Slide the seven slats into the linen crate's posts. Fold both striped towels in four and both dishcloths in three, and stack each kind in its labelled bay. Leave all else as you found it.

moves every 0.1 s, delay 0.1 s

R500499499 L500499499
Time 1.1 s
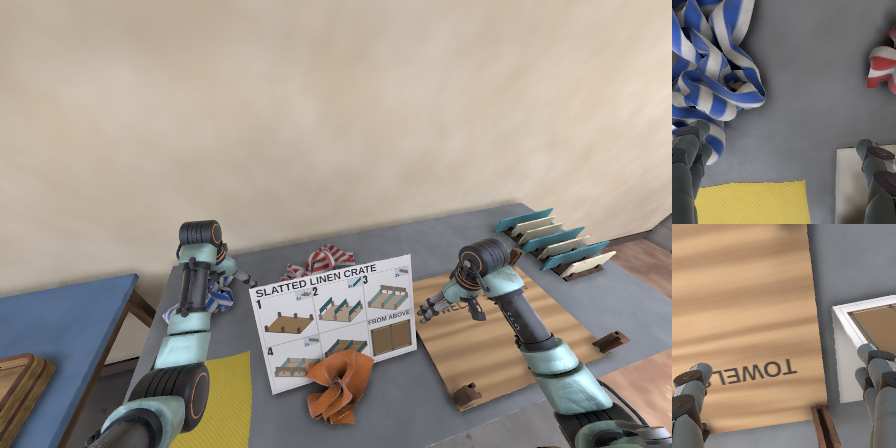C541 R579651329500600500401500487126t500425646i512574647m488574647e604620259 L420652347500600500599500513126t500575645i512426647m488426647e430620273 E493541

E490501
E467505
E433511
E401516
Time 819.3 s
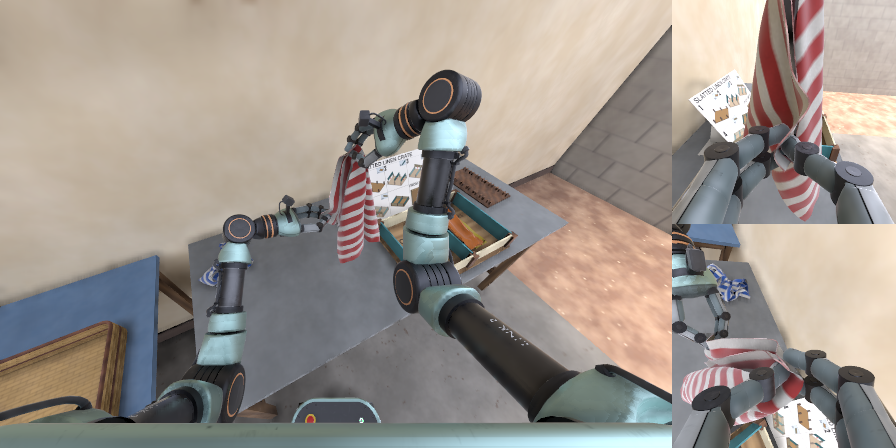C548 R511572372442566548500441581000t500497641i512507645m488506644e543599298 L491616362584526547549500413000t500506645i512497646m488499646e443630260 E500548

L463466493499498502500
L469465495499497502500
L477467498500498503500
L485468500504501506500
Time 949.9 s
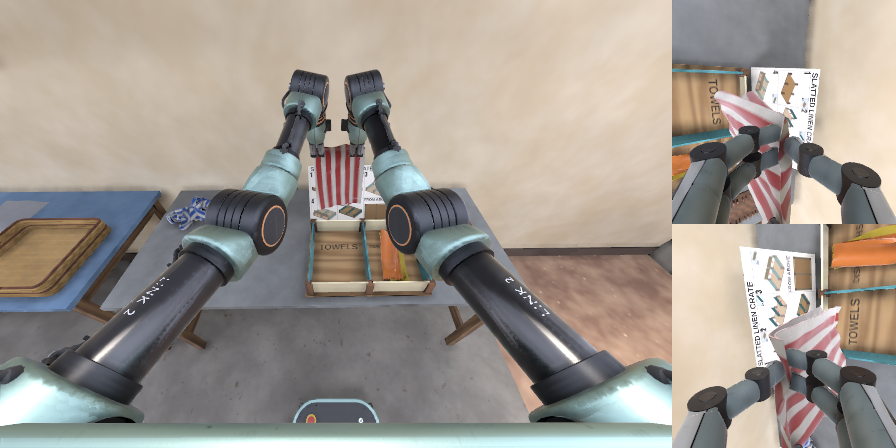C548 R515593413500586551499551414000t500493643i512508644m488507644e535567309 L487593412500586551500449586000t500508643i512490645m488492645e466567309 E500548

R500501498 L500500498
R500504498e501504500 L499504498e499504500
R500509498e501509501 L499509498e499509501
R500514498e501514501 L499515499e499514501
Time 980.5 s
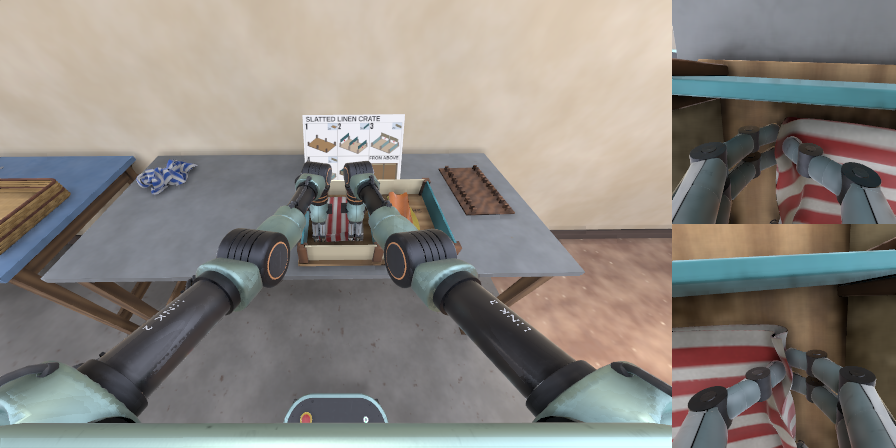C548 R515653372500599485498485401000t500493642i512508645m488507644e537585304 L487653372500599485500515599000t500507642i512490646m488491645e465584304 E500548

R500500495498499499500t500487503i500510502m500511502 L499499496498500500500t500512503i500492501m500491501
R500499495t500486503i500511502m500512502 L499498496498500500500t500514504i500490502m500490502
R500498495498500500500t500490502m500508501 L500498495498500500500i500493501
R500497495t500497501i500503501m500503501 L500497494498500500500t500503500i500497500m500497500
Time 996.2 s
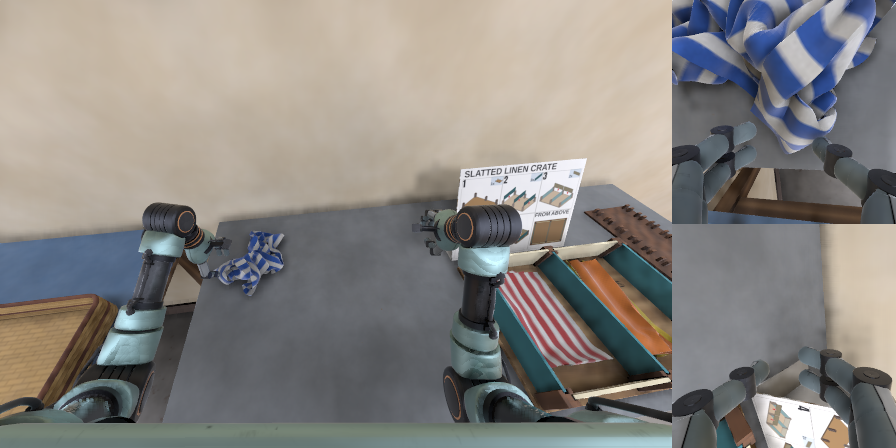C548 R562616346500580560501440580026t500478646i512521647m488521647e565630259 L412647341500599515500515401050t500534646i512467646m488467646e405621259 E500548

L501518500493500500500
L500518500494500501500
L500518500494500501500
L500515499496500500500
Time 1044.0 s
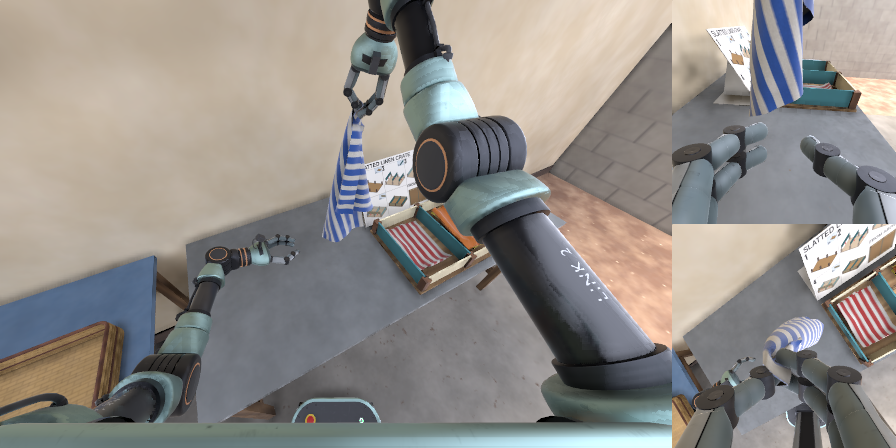C548 R515555390486596523598517489000t500495645i512501646m488502646e540540311 L462662366584531545547500412029t500524645i512477646m488477647e422626263 E500548

R500499498496526507500
R501499498496527507500
R501499498496527506500
R501500499496527506500
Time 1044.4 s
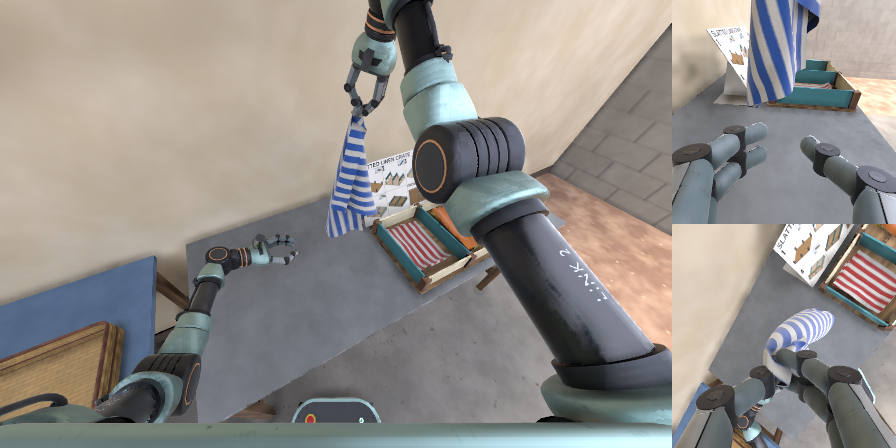C548 R515554390486596524585524452000t500495645i512501646m488502646e540540311 L462662366584531545547500412029t500524645i512477646m488477647e422626263 E500548

R500499499497526506500
R500499498497523506500
R500499498497519505500
R501499498498514504500
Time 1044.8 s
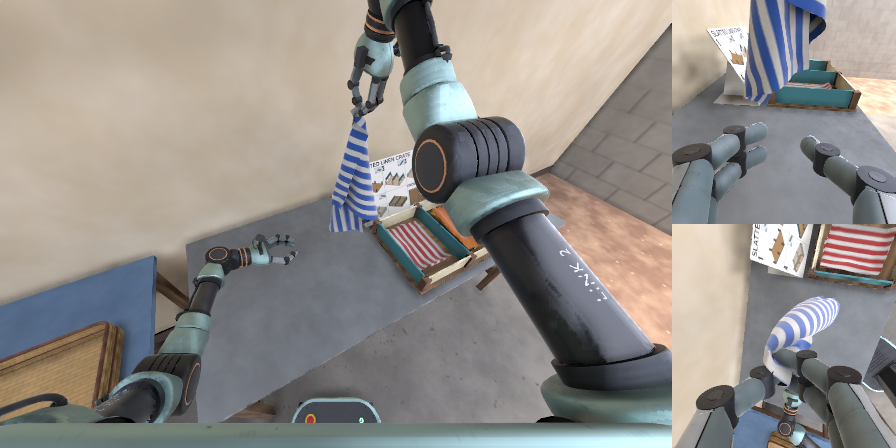C548 R515555390486596524560527425000t500495645i512501646m488502646e540540311 L462662366584531545547500412029t500524645i512477646m488477647e422626263 E500548

R501499498499510503500
hold
hold
hold
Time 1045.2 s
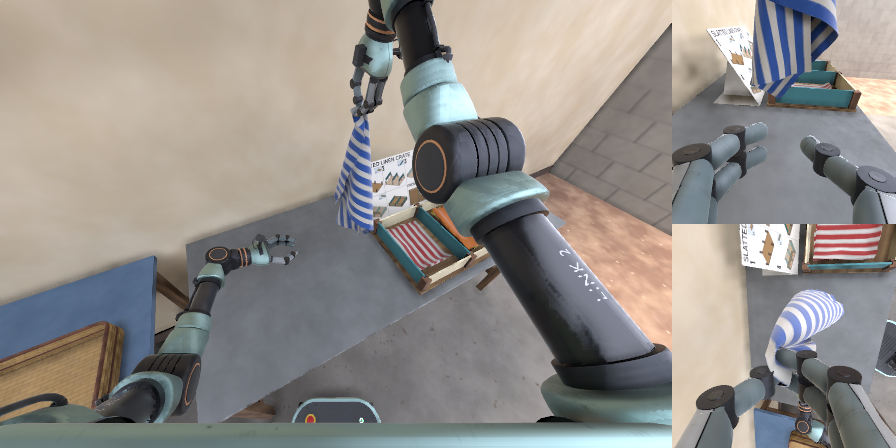C548 R515554390486596524550528418000t500495645i512501646m488502647e540540311 L462662366584531545547500412029t500524645i512477646m488477647e422626263 E500548

hold
hold
hold
hold
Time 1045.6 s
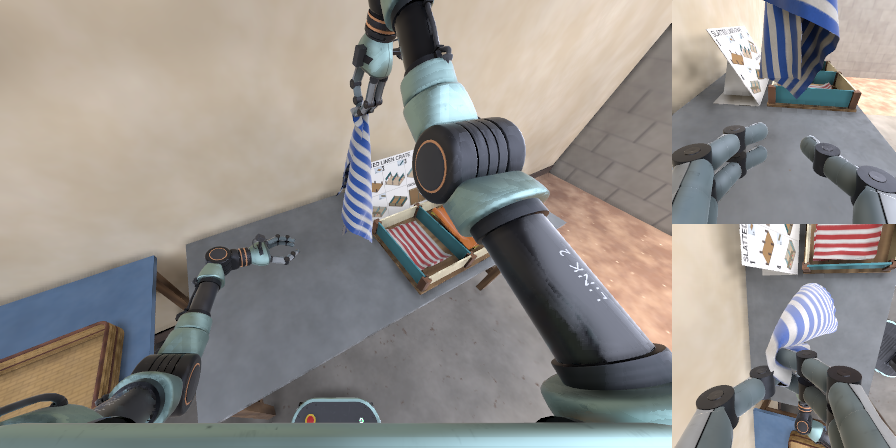C548 R515555390486596524550528418000t500495645i512501646m488502647e540541311 L462662366584531545547500412029t500524645i512477646m488477647e422626263 E500548

hold
hold
hold
hold
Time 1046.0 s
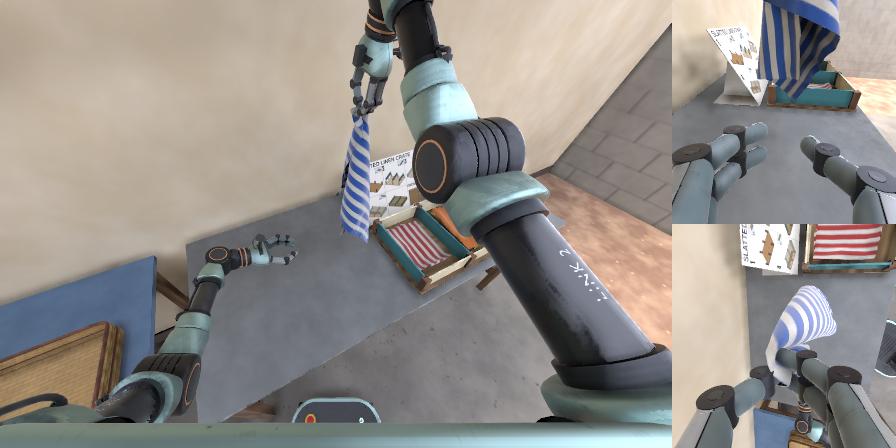C548 R515555390486596524550528418000t500495645i512501646m488502647e540540311 L462662366584531545547500412029t500524645i512477646m488477647e422626263 E500548

hold
hold
hold
hold
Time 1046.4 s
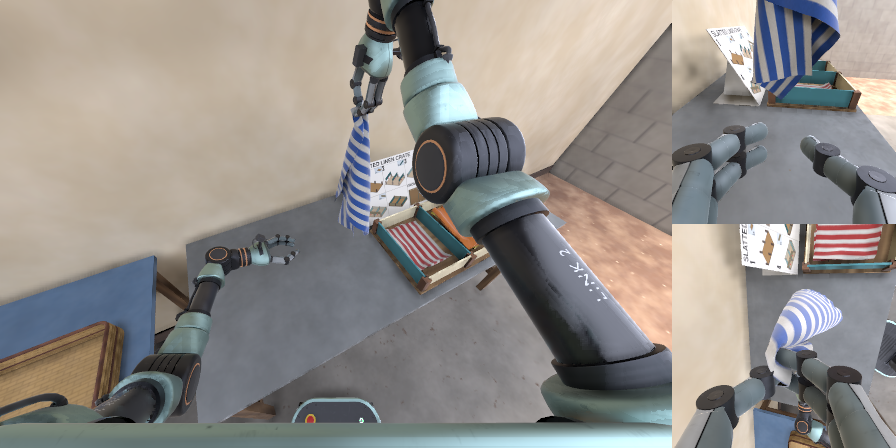C548 R515555390486596524550528418000t500495645i512501646m488502647e540540311 L462662366584531545547500412029t500524645i512477646m488477647e422626263 E500548

hold
hold
hold
hold
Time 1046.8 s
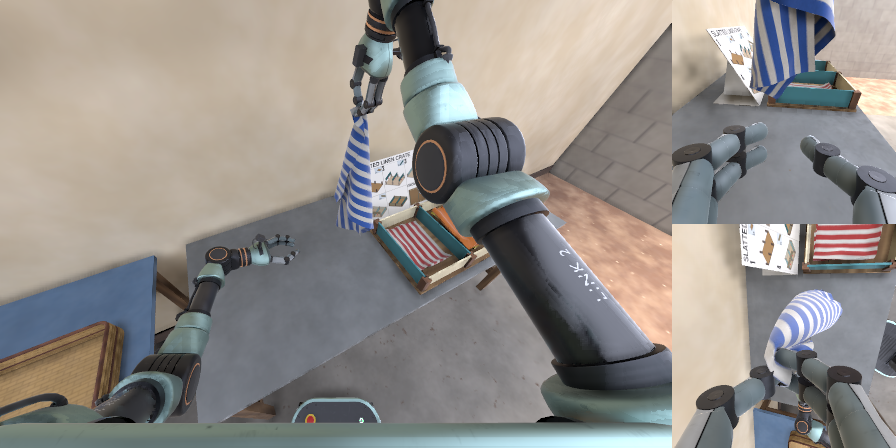C548 R515555390486596524550528418000t500495645i512501646m488502647e540540311 L462662366584531545547500412029t500524645i512477646m488477647e422626263 E500548

hold
hold
hold
hold
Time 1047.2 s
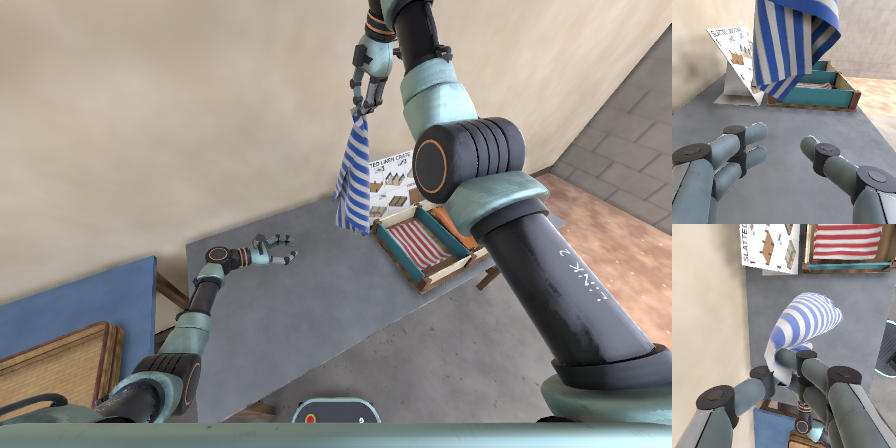C548 R515555390486596524550528418000t500495645i512501646m488502647e540540311 L462662366584531545547500412029t500524645i512477646m488477647e422626263 E500548

hold
hold
hold
hold
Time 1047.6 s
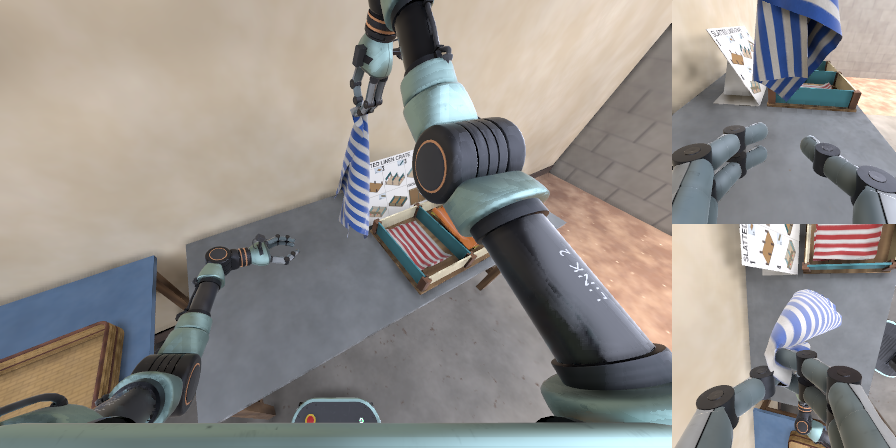C548 R515555390486596524550528418000t500495645i512501646m488502647e540540311 L462662366584531545547500412029t500524645i512477646m488477647e422626263 E500548

hold
hold
hold
hold
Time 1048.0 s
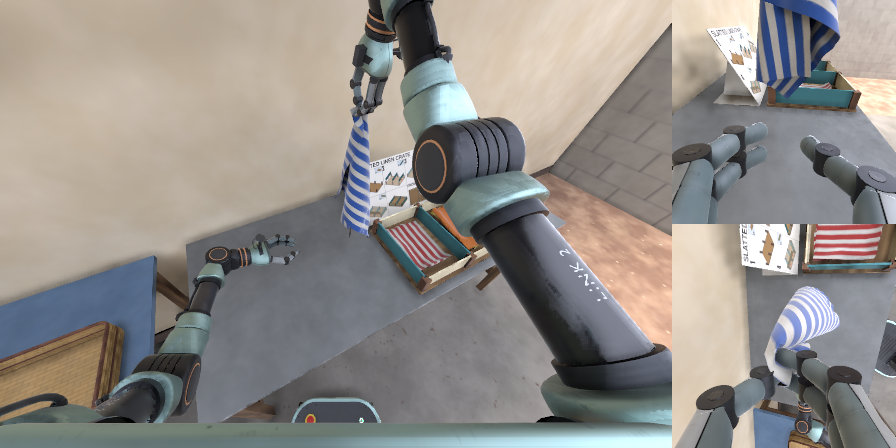C548 R515555390486596524550528418000t500495645i512501646m488502647e540540311 L462662366584531545547500412029t500524645i512477646m488477647e422626263 E500548

hold
hold
hold
hold
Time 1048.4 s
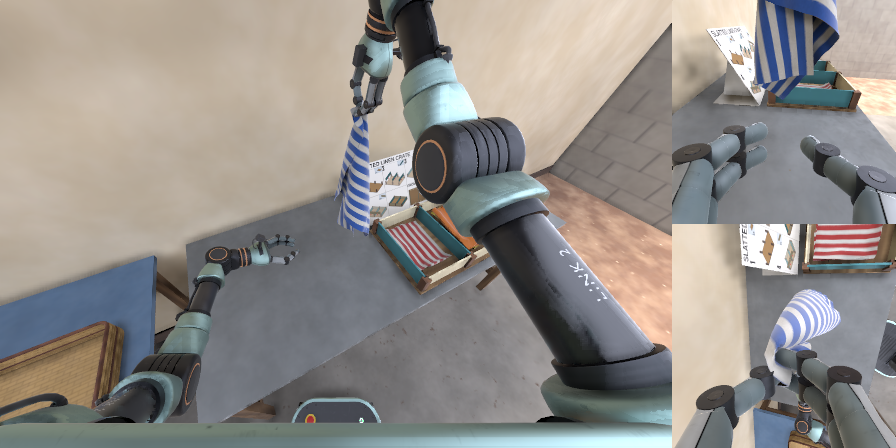C548 R515555390486596524550528418000t500495645i512501646m488502647e540540311 L462662366584531545547500412029t500524645i512477646m488477647e422626263 E500548

hold
hold
hold
hold
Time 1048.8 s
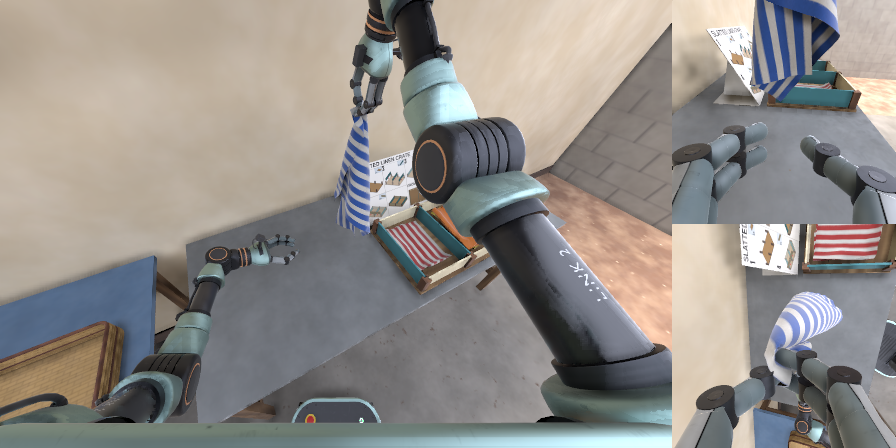C548 R515555390486596524550528418000t500495645i512501646m488502647e540540311 L462662366584531545547500412029t500524645i512477646m488477647e422626263 E500548

hold
hold
hold
hold
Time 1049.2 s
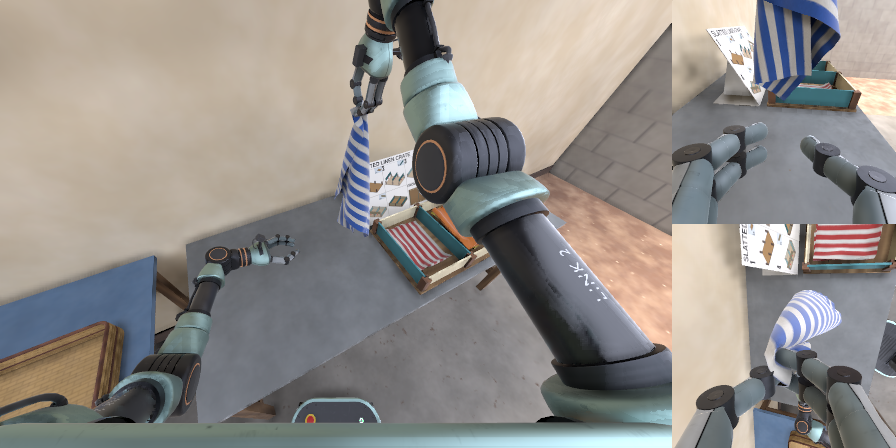C548 R515555390486596524550528418000t500495645i512501646m488503647e540540311 L462662366584531545547500412029t500524645i512477646m488477647e422626263 E500548

hold
hold
hold
hold
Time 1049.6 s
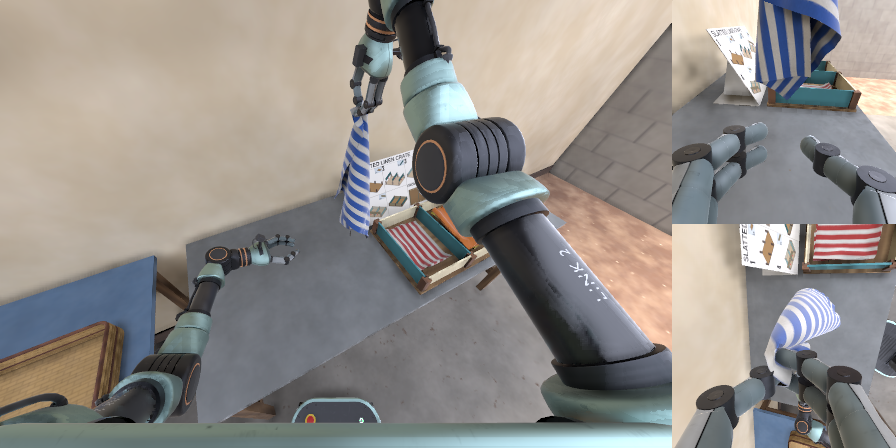C548 R515555390486596524550528418000t500495645i512501646m488503647e540540311 L462662366584531545547500412029t500524645i512477646m488477647e422626263 E500548

hold
hold
hold
hold
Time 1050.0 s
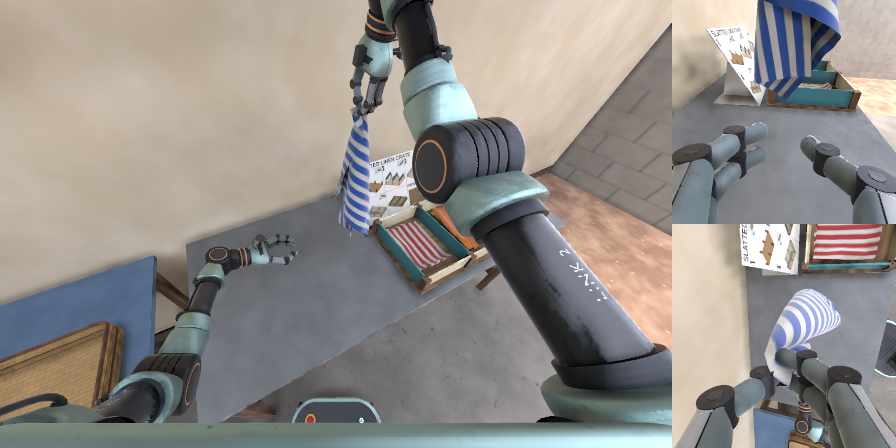C548 R515555390486596524550528418000t500495645i512501646m488503647e540540311 L462662366584531545547500412029t500524645i512477646m488477647e422626263 E500548

hold
hold
hold
hold
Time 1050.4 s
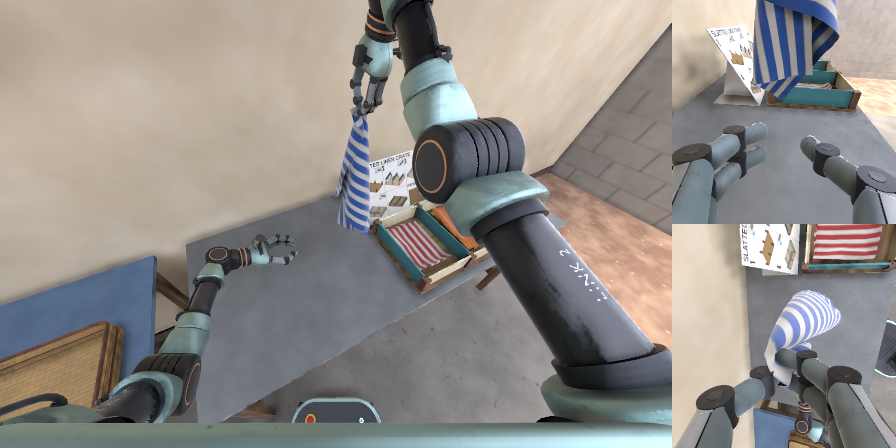C548 R515555390486596524550528418000t500495645i512501646m488503647e540540311 L462662366584531545547500412029t500524645i512477646m488477647e422626263 E500548

hold
hold
hold
hold
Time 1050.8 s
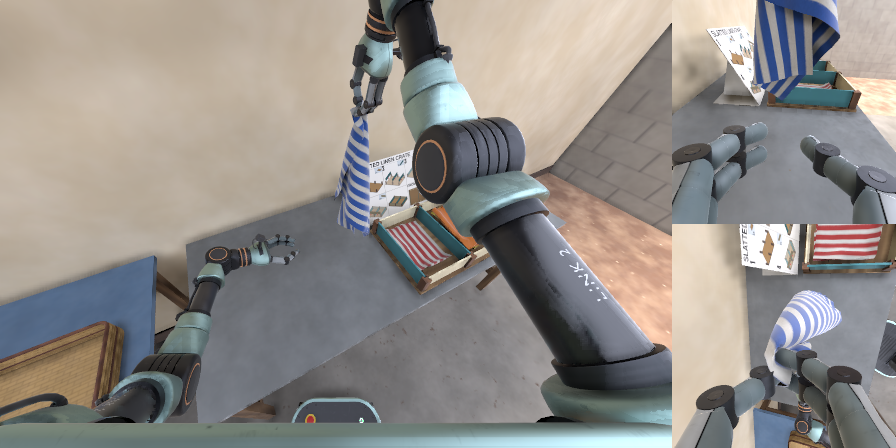C548 R515555390486596524550528418000t500495645i512501646m488503647e540540311 L462662366584531545547500412029t500524645i512477646m488477647e422626263 E500548

hold
hold
hold
L500500499
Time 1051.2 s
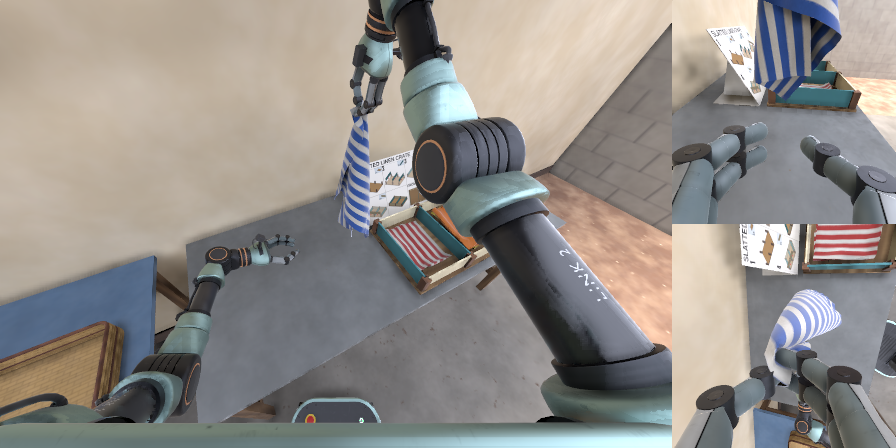C548 R515555390486596524550528418000t500495645i512501646m488503647e540540311 L462662366584531545547500412029t500524645i512477646m488477647e422626263 E500548

R501503498e500503500 L500504499e500504501
R501510498e500510500 L501510499e500511501
R501517499e500517500 L501516499e500518500
R500522499e500523500 L500522499e501521501
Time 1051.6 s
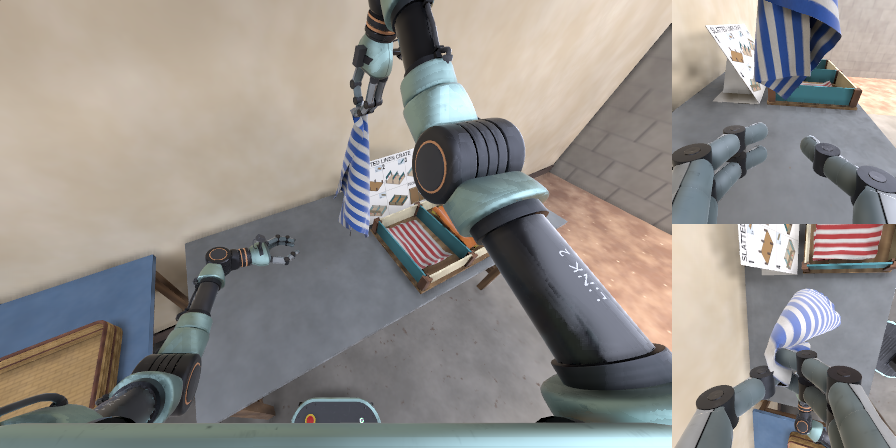C548 R515555390486596524550528418000t500495645i512501646m488503647e540540311 L462663366584531545547500412029t500524645i512477646m488477647e423625263 E500548

R500527499e499529501 L500527499e501521502
R500524498e499526501 L500524499e501520502
R501521498e500522500 L501521499e501520501
R501519498e500520500 L501520499e500521500
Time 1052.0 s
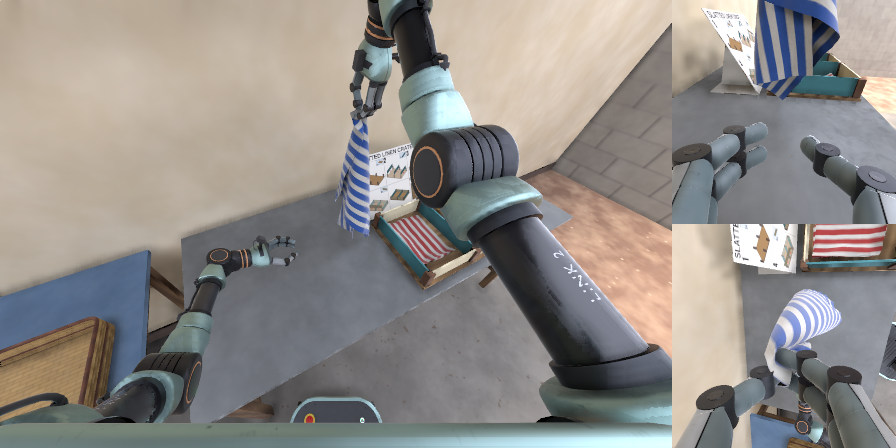C548 R515556390486596524550528418000t500495645i512501646m488503647e540542311 L462664366584531545547500412029t500524645i512477646m488477647e423625263 E500548

R501520498e500520500 L501520499e500522500
R500520498e500520500 L500520499e500521500
R500520498e500520500 L500520499e500521500
R500519498e500519500 L500519499e500521500
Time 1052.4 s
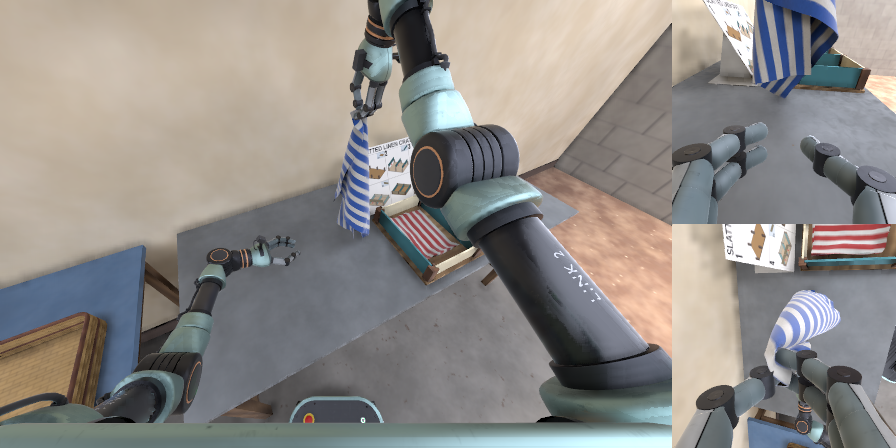C548 R515556390486596524550528418000t500495645i512501646m488503647e540543312 L462664366584531545547500412029t500524645i512477646m488477647e423626263 E500548

R501519498e500520500 L500520499e500521500
R501520498e500520500 L500521499e500521500
R501517499e500516499 L500517499e500521500
R500512499e501509499 L500511499e499519498
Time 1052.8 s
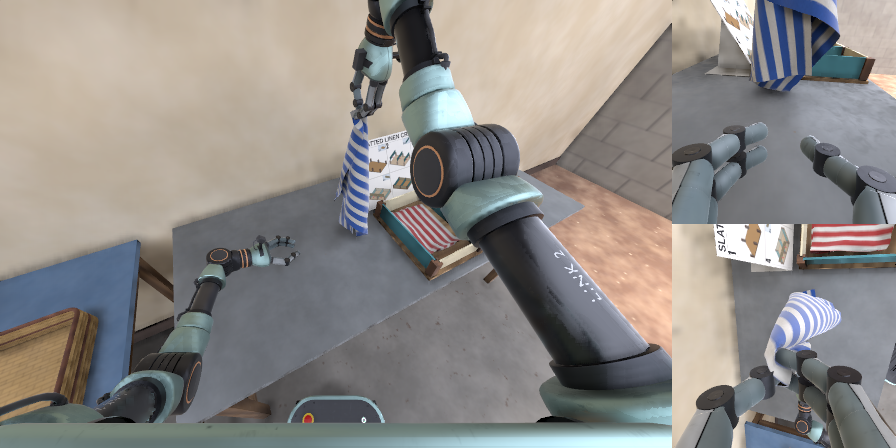C548 R515556390486596524550528418000t500495645i512501646m488503647e540541311 L462664366584531545547500412029t500524645i512477646m488477647e423625263 E500548

hold
hold
L501499499
hold
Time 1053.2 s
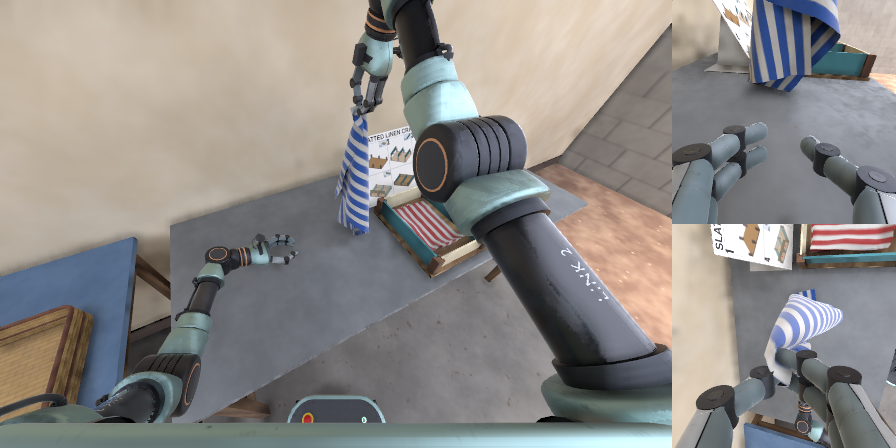C548 R515554390486596524550528418000t500495645i512501646m488503647e541540311 L462662366584531545547500412029t500524645i512477646m488477647e422626263 E500548

hold
hold
hold
R501500498501494498500
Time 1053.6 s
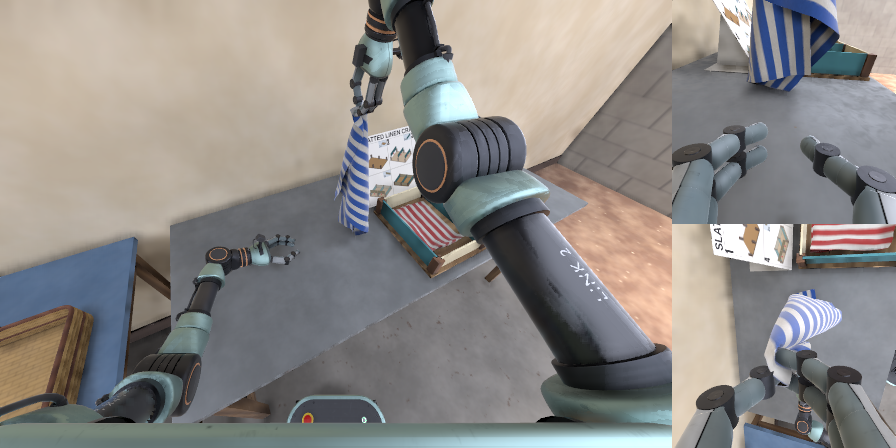C548 R515554390486596524550528418000t500495645i512501646m488503647e540540311 L462662366584531545547500412029t500524645i512477646m488477647e423626263 E500548

R501500498502487497500
R500500499504478495500
R501499499505469492500
R501499498506460490500
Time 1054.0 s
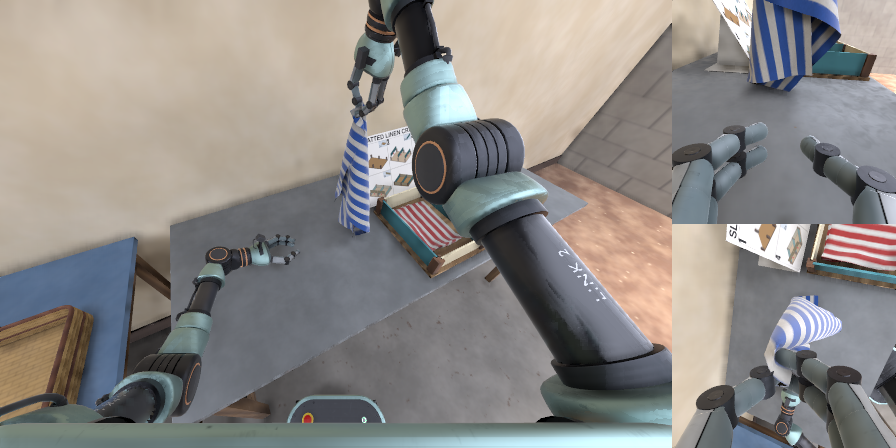C548 R515555390486596524570527434000t500495645i512501646m488503647e540541311 L462662366584531545547500412029t500524645i512477646m488477647e423626263 E500548

R500499498507453488500
R500500498507451488500
R500499499507450488500
R501499499507450488500
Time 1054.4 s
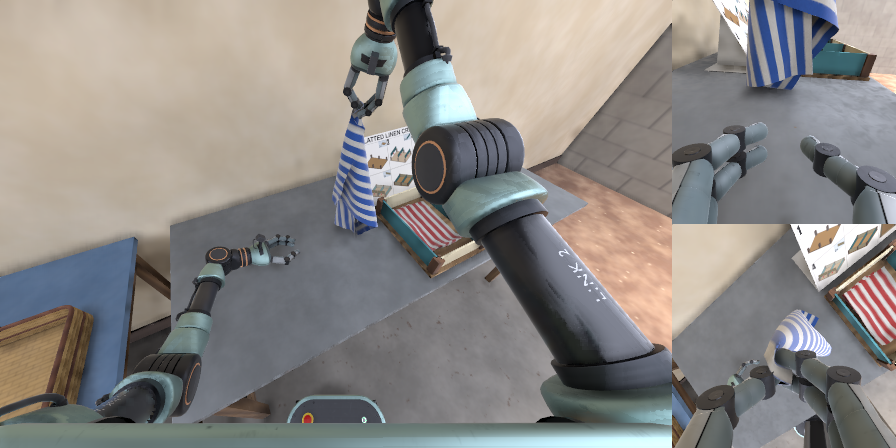C548 R515555390486596524599516496000t500495645i512500646m488503646e540541311 L462662366584531545547500412029t500524645i512477646m488477647e423626263 E500548

R501499498508450488500
R501499498508449487500
R500500498507450487500
R500499498507450488500
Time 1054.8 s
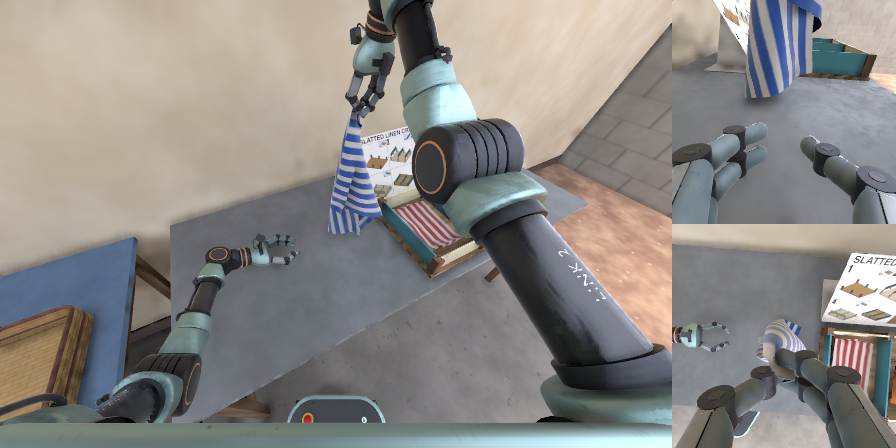C548 R515555390486596524577495564000t500496644i512500646m488502646e540541311 L462662366584531545547500412029t500524645i512477646m488477647e422626263 E500548

R500499499507449488500
R501499499508450488500
R501499498508450488500
R501500498507450487500
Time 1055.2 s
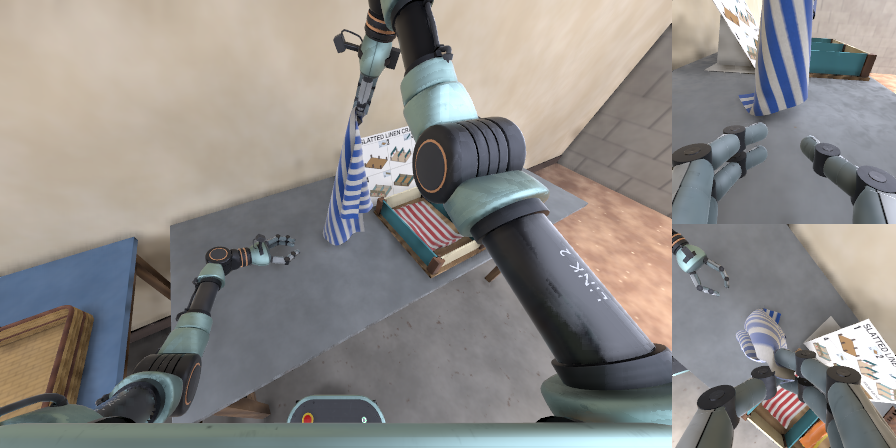C548 R515554390486596524513478597000t500496644i512500646m488501646e540540311 L462662366584531545547500412029t500524645i512477646m488477647e423626263 E500548

R500500498507449487500
R500499498507449488500
R500499499508449488500
R501499499508450488500
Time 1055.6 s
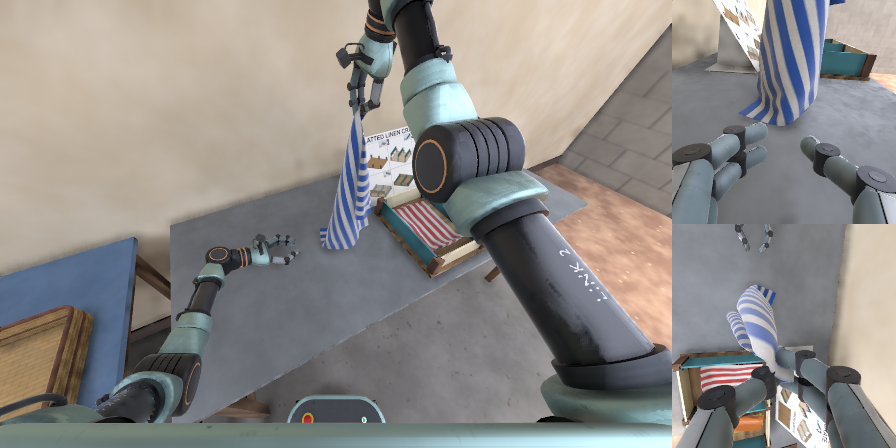C548 R515555390486596523441473576000t500497644i512500646m488502646e540540311 L462662366584531545547500412029t500524645i512477646m488477647e423626263 E500548

R501500498508449487500
R501499498507449487500
R500499498507449487500t500525483
R500499499507451488500
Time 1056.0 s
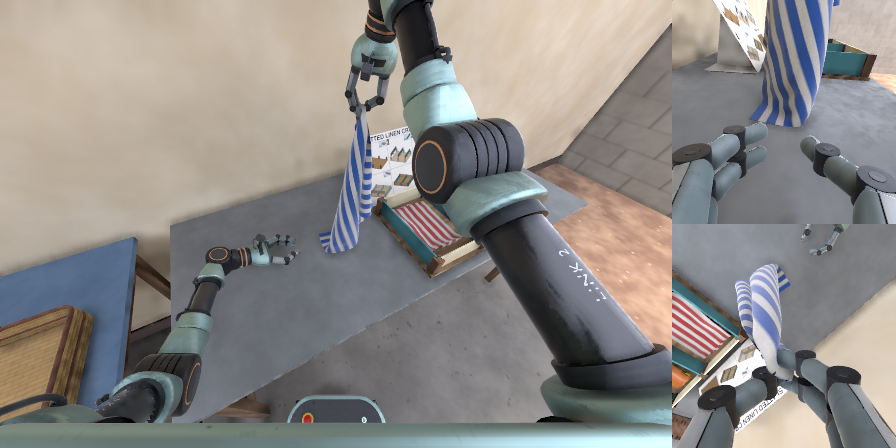C548 R515555390486596524402483513000t500497644i512500646m488501646e540541311 L462662366584531545547500412029t500524645i512477646m488477647e423626263 E500548

R500500499508450487500
R501499498508449487500
R501499498507450488500
R501499498507449488500
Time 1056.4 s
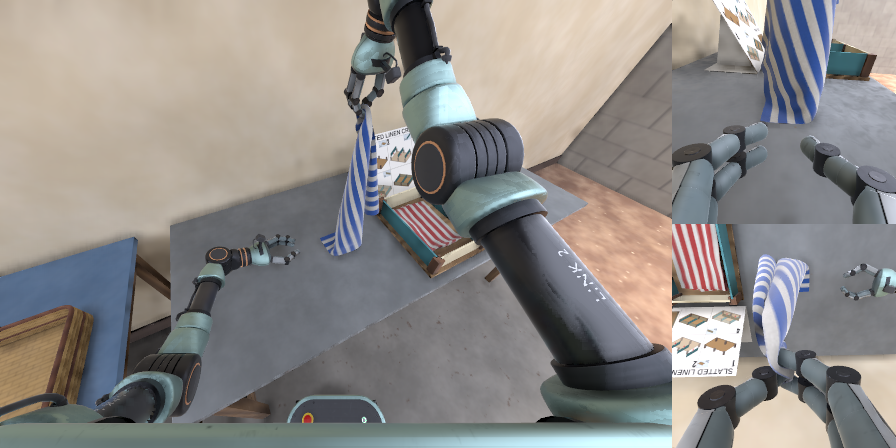C548 R515555390486596524418502443000t500498643i512500646m488501646e540541311 L462662366584531545547500412029t500524645i512477646m488477647e423626263 E500548

R500499498507450488500
R500499498507456489500
R500499499506462490500
R501500499504472493500
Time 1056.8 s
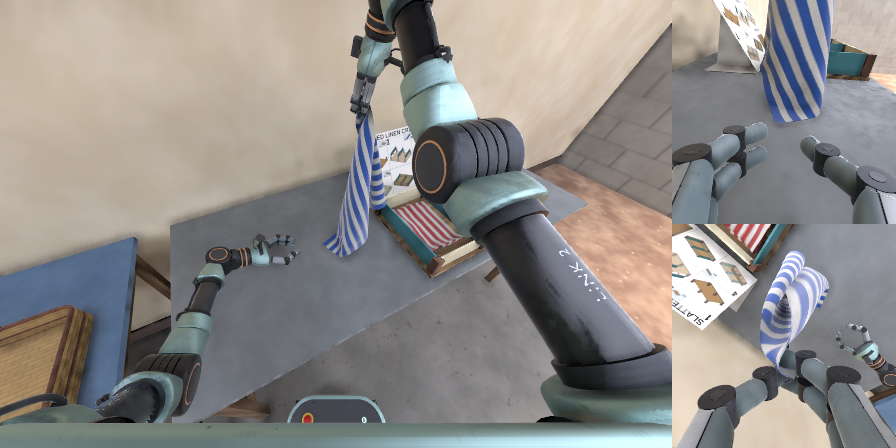C548 R515554390486596524472519406000t500498643i512500646m488501646e540541311 L462662366584531545547500412029t500524645i512477646m488477647e423626263 E500548

R501499498503481495500
R501499498502490498500
hold
hold
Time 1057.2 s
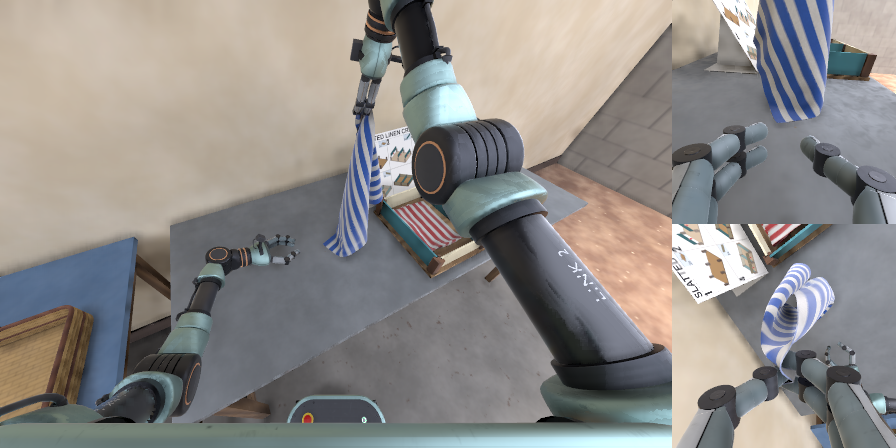C548 R515555390486596524497524403000t500499643i512500646m488502646e540541311 L462662366584531545547500412029t500524645i512477646m488477647e423626263 E500548

hold
hold
hold
hold
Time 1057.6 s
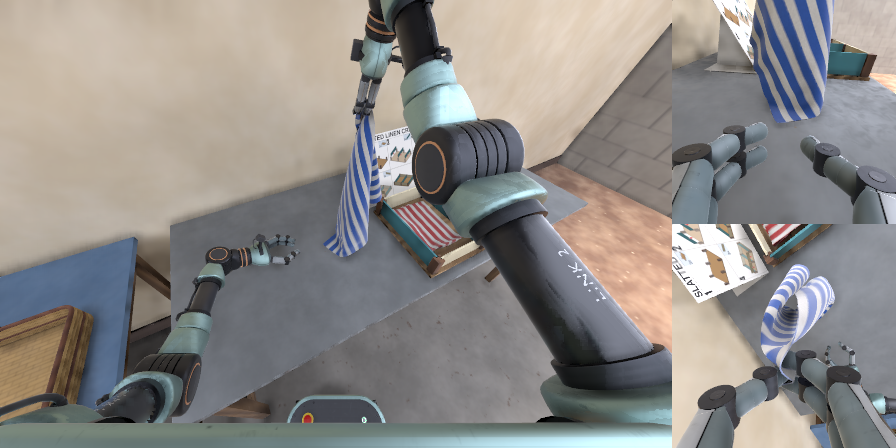C548 R515555390486596524497524403000t500499643i512500646m488502646e540541311 L462662366584531545547500412029t500524645i512477646m488477647e423626263 E500548

hold
hold
hold
hold
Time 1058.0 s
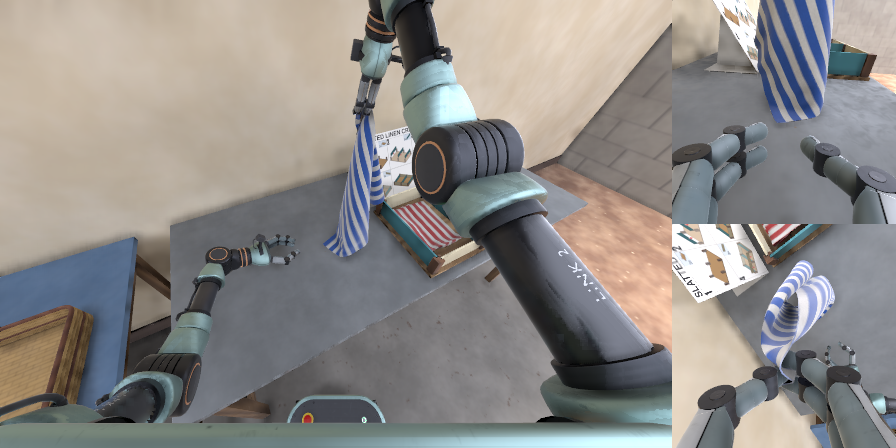C548 R515555390486596524497524403000t500499643i512500646m488502646e540541311 L462662366584531545547500412029t500524645i512477646m488477647e423626263 E500548

hold
hold
hold
hold
